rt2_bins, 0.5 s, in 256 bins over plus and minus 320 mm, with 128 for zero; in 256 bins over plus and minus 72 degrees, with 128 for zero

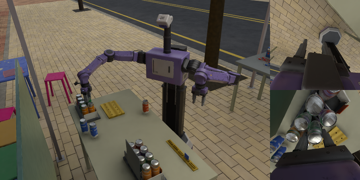R 604 -434 149, -1 0 -100, -93 -37 1, 48. L 351 390 227, 0 0 -100, -6 -100 0, 53. Base. Camera 1604 759 1057, -71 -51 -49, -55 83 -6

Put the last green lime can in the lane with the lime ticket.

0 128 128 121 128 128 128 144 128 128 128 128 128 128 112 128 128 128
